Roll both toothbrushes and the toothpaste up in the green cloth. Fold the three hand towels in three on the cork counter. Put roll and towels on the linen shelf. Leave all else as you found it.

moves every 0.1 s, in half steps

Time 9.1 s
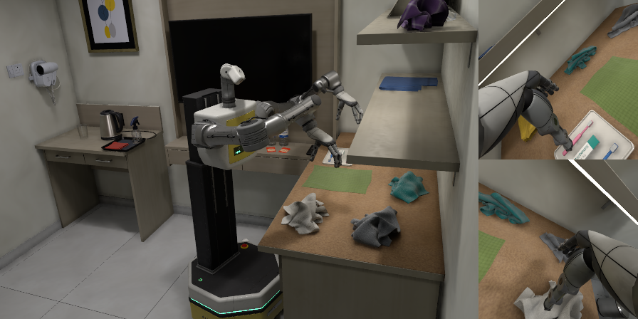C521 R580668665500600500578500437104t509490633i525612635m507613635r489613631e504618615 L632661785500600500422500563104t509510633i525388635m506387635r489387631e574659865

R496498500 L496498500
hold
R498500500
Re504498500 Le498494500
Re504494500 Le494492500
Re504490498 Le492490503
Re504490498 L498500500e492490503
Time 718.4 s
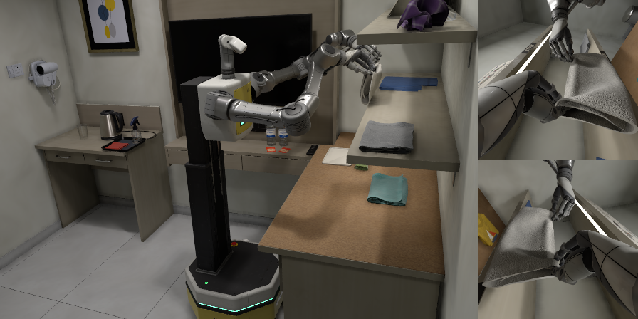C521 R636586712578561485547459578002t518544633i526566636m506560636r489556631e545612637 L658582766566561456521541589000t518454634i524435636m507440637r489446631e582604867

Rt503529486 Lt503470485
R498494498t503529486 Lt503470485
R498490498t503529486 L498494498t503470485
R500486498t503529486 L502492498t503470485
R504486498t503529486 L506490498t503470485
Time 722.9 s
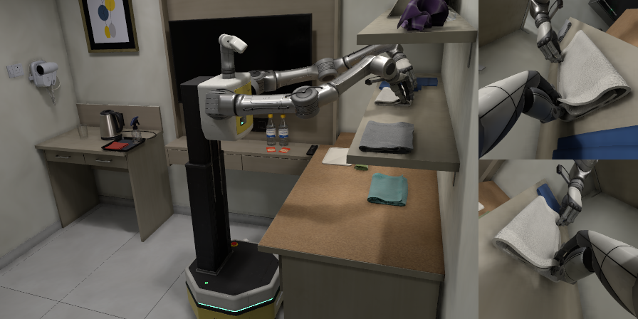C521 R672617699543590497553477582002t518544634i525566635m506560635r489556631e557602659 L696617752533590473519522596000t518454634i524435636m507440637r489446631e607598811

Rt503529485 Lt504470485
Rt503529485 Lt504470485
Rt503529485 Lt504470485
Rt503526488i497482494m500492496r500502500 L494502500500500500500t503473486i499518493m499511494r500498500
Rt500510495i498493497m500502498r500509501 Lt500490494i500507496m500500497r500491501
Rt497488500i499506500m500512500r500514500 Lt497512500i500494499m500488499r500482501
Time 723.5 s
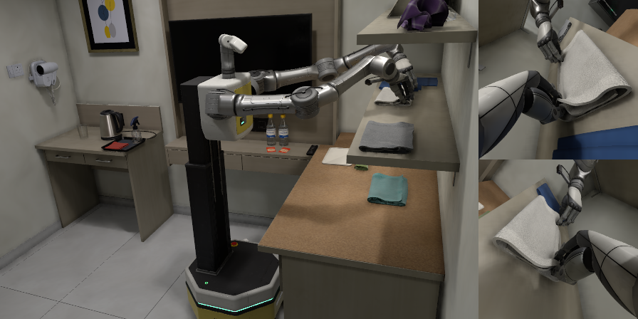C521 R672617699543590497553477582005t518544633i525569636m507562634r489562632e557602659 L697617752533590473519522596002t518454633i525434635m506438635r489439632e607598811

Rt496479501i500511500m500516500r500516500 Lt496522501i500488500m500485499r500480500
Rt496477501i500511500m500517501r500510499 Lt496523501i500488501m500484500r500487499
Rt498487500i500509499m500509500r500509500 Lt498513500i501490501m500492500r500494499
Rt499497500i500506499m500503500 Lt499503500i501494500m500498500
Ri500502500
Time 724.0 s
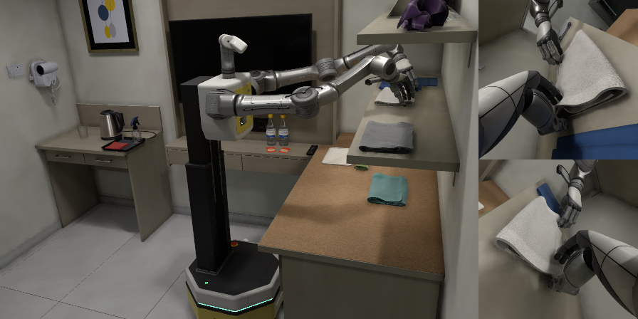C521 R672617699543590497553477582042t514522634i525581635m507579635r489579632e557602659 L697617752533591473519522596039t514477634i525420635m506422635r488423631e607598811

Ri500499501 L492496499i500498500
Ri500497501 Li500500501
R494498498
L492498501i500503500
R494498496 L494498500
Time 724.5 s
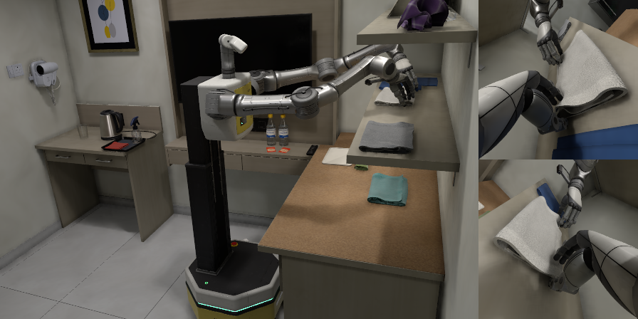C521 R672617698543590497553477582040t514523634i525579636m507579635r489579632e557602658 L697617752533591473519522596038t514476634i525421636m506423635r488422631e607598811

R494498496 L494496500
R494498494 L494496500i500502500
R493498492 L492498503
R491498493 L492498505502500500500i500501500
R491496493 L494496504
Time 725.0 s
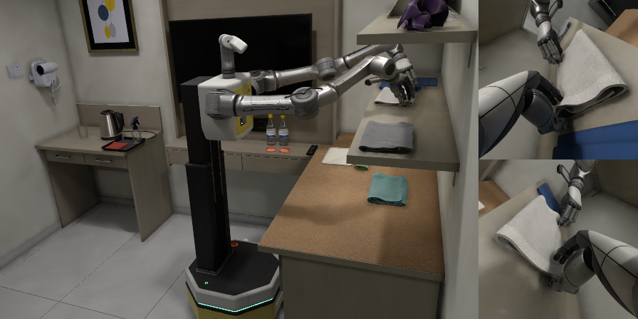C521 R671617697543590497553477582040t514523634i525579636m507579635r489579632e557602657 L697617753533591474519521596037t514476634i525423636m506423635r488422631e607597810

R491496491 L494496502
R491496489 L494496502
R491496489502498498500 L494496504
R491496491 L494494502502498500500
R491494491 L492492505
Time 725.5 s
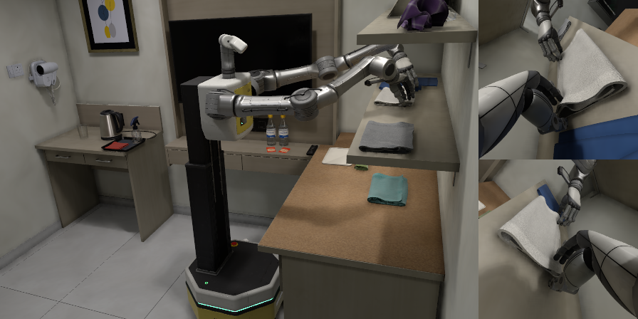C521 R670617695543590498552476582040t514523634i525579636m507579635r489579632e556603655 L698616754533591475518520596037t514476634i525423636m506423635r488422631e606596809

R491490493502502498500 L490488507500498498500
R489484493502502496500 L491484509498498496500
R486478495502502494500 L491480511496498496500
R484474495502504494500 L489472511494496496500
R484472495501506492500 L485470509492494495500
